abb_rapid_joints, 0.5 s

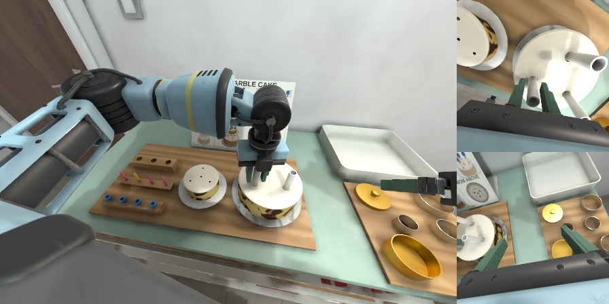R joints 101 63 -47 135 70 -93 54, 481 -263 226, 60 10 -80, 16 -99 -1, 110. L joints 129 20 -94 99 -83 88 -78, 483 45 128, 1 0 -100, 39 -92 0, 31. Torso joints 366. Base. Head 20 43. Camera 207 28 473, 69 25 -68, 34 -94 0
T_ROB_R: MoveAbsJ [100.9,63.0,-47.3,134.7,70.2,-93.3,53.8], vmax, fine, tool0;
T_ROB_R: g_MoveTo 110.0;
T_ROB_L: MoveAbsJ [128.7,20.4,-93.8,99.2,-82.6,87.9,-78.4], vmax, fine, tool0;
T_ROB_L: g_MoveTo 30.5;
Set_torso [365.9];
Set_base [0.0,0.0,0.0];
Set_head [19.8,43.0];

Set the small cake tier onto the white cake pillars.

T_ROB_R: MoveAbsJ [103.0,54.2,-49.8,135.8,68.0,-98.6,64.1], vmax, fine, tool0;
T_ROB_R: g_MoveTo 88.0;
T_ROB_L: MoveAbsJ [132.1,20.2,-92.1,98.1,-78.8,90.4,-79.2], vmax, fine, tool0;
Set_torso [367.3];
Set_base [-0.1,0.1,0.0];
Set_head [19.7,43.0];
